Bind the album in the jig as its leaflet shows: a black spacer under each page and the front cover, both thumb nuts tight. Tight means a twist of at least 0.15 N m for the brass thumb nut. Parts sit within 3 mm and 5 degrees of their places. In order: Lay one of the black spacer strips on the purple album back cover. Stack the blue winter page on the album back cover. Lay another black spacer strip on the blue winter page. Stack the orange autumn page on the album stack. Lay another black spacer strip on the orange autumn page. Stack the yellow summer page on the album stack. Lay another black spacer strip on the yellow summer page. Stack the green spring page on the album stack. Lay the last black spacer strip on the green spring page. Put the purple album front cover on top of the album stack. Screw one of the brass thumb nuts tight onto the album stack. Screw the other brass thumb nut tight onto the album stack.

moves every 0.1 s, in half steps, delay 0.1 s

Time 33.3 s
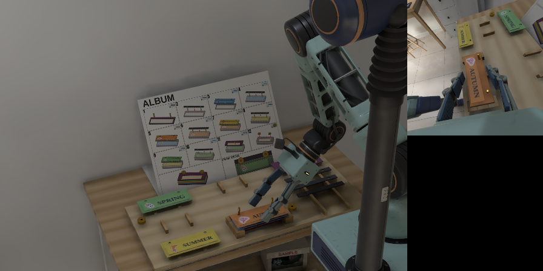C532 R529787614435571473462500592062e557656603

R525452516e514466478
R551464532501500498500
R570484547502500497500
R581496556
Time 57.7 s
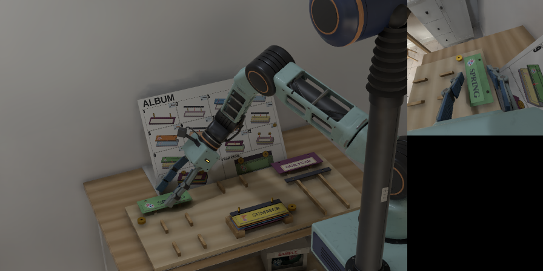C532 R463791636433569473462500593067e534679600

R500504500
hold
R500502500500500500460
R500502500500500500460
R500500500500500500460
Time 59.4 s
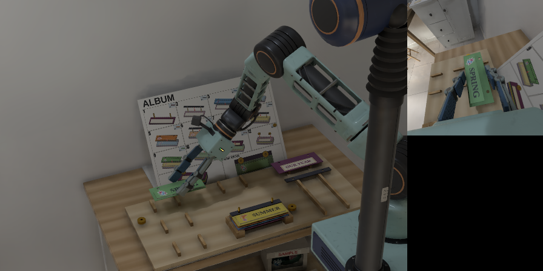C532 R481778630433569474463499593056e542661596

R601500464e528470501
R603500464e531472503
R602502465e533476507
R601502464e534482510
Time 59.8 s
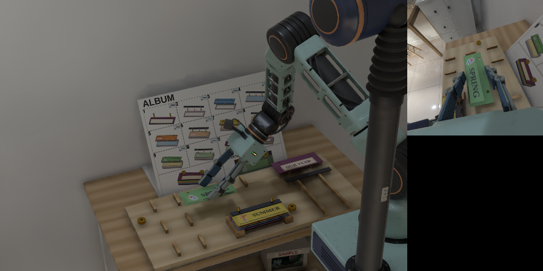C532 R501778623433569474463499593056e549655596

R602500465e533484511
R596502468
R583504470
R564508477
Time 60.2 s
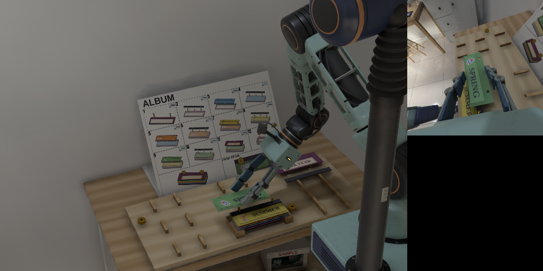C532 R522778616433569473463499593056e556651598

R539510487
R520510494
hold
R503502499
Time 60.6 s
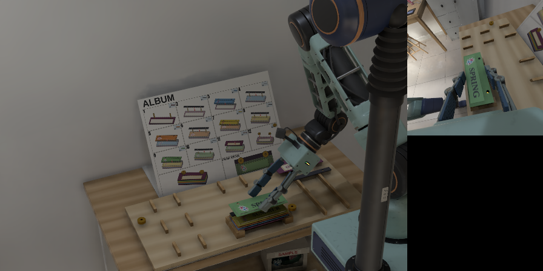C532 R529780614433569473462500593056e558652600

hold
hold
R500506500
R500510500
R500512500
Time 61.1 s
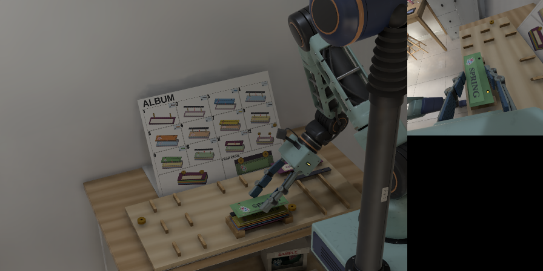C532 R530781613434570473462500592056e558653601

R500512500
R498518499
R500522500
R499514502
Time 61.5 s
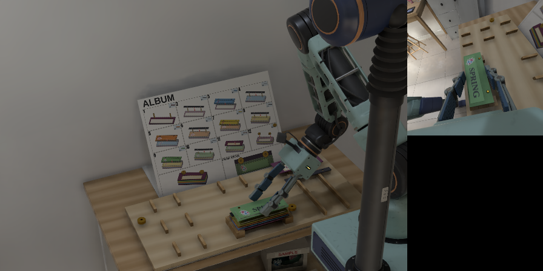C532 R529784613434570472462500592056e557656604

hold
hold
R501500498500500500510
R501500498500500500507
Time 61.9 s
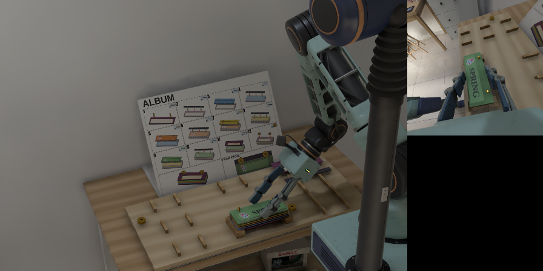C532 R529785613434570473462500592056e557656604

R500500500
hold
R500498500
R502490501
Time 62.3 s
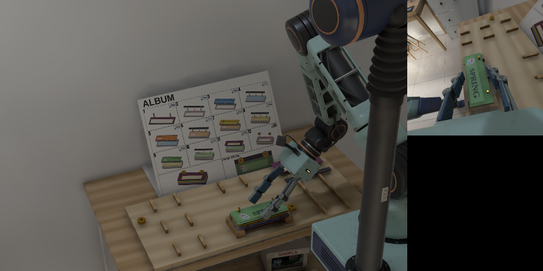C532 R529785613434570473462500592064e557656604

R506478506500500500460
R517470522e508484491
R531468541
R549478562501500498500
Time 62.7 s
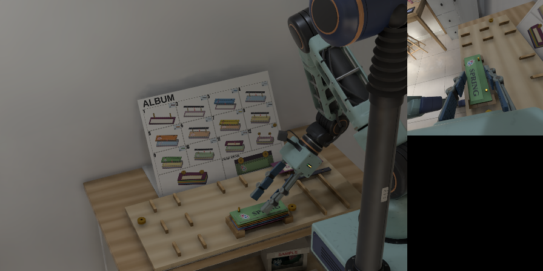C532 R532780617434570473462500593039e559653602

R562492575
R566500580499500497500
R566502582500502496500e525532539
R566500582e524534537
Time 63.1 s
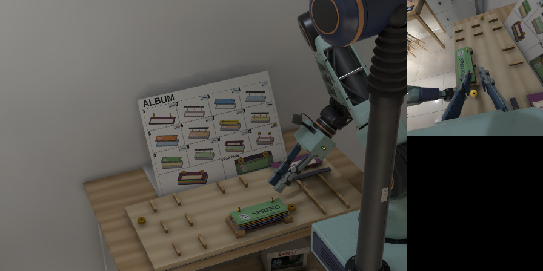C532 R545778633435571473462501593024e565658610

R566500582502502497500
R566508582
R562518577
R554530568
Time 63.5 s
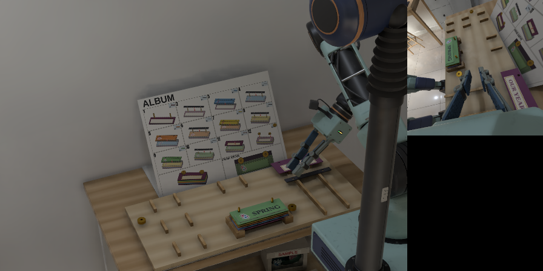C532 R559779651436572474463501593024e574667619

R543536556503500499500
R525530535
R514520519
R506508509
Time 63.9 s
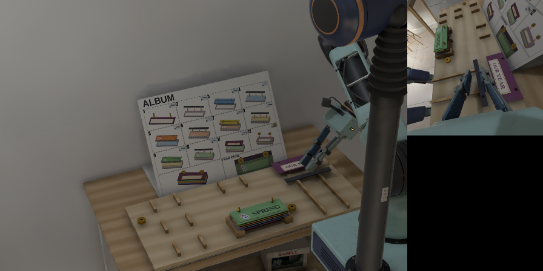C532 R568786662436573474462500593024e579676625

R502504504
hold
hold
hold
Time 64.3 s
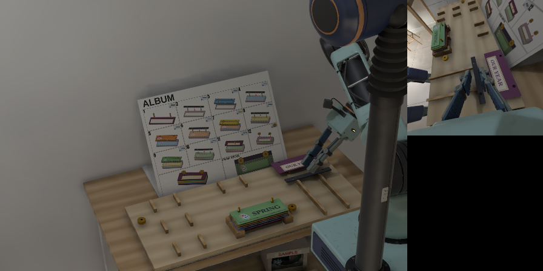C532 R568787662436573475463500593024e580677625

R498510499e492510502
R497520501
R497526501500498500500
R500522500
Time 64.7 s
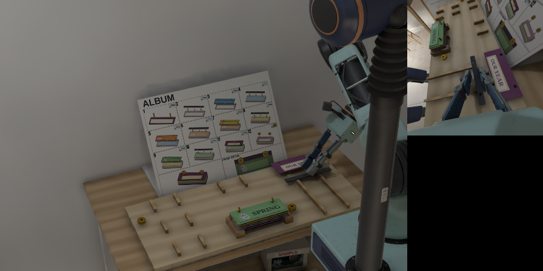C532 R568790662436573474462500593024e579680626

R500514500
R500506500
hold
R500500500500500500476
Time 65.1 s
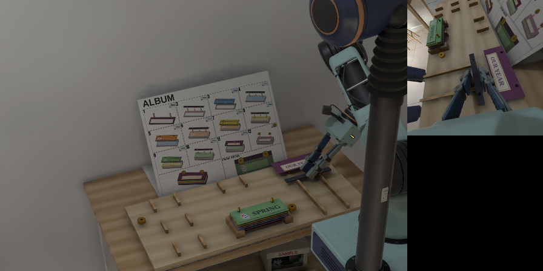C532 R568792662436573474462500592024e579681626

hold
hold
hold
hold
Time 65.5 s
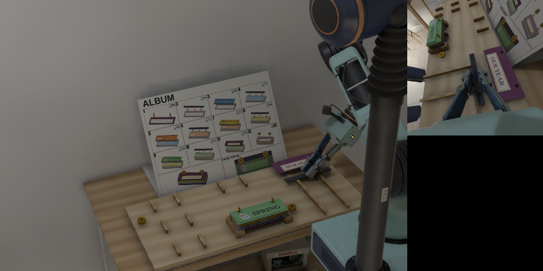C532 R568792662436573474462500592015e579681626

hold
R500498500
R500488500
R499474497
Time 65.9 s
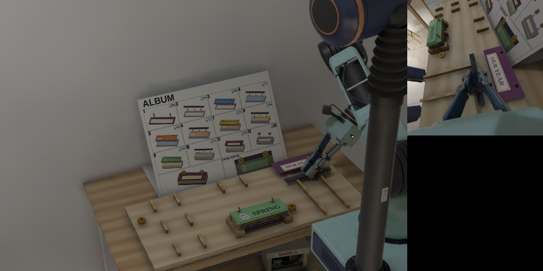C532 R568790662436573474462500593015e579680626

R494452494
R487438487
R465448461
R441470436e453446458
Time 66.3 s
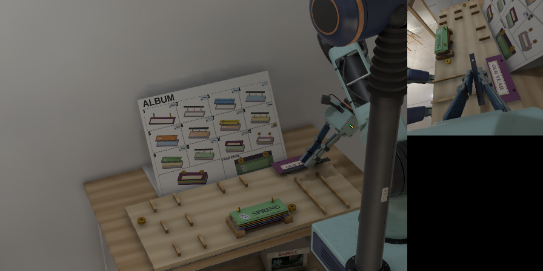C532 R564780658436573475462499593015e576669621

R427486425e447452457
R426496422e451458457
R426500422
R425500420
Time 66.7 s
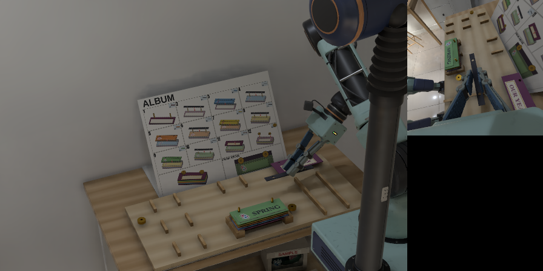C532 R546778639436573475462499593015e565660611

R425498420
R429500424
R435502430e466478460
R445504441
